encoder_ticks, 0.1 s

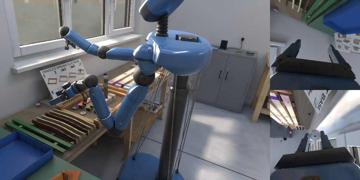R joints -1 81 38 -55 -112 59, 729 -368 377, -5 -76 -64, 99 5 -14, 38. L joints 11 16 145 0 -101 0, 538 314 259, 85 17 -50, -20 98 -1, 94. Torso joints 529. Base. Camera -41 1217 790, 15 -90 -41, -98 -19 7
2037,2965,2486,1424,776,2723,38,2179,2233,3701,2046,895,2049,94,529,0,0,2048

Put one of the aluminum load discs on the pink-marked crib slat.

2035,2963,2493,1421,773,2720,28,2184,2231,3701,2051,896,2048,94,529,-7,-27,1981
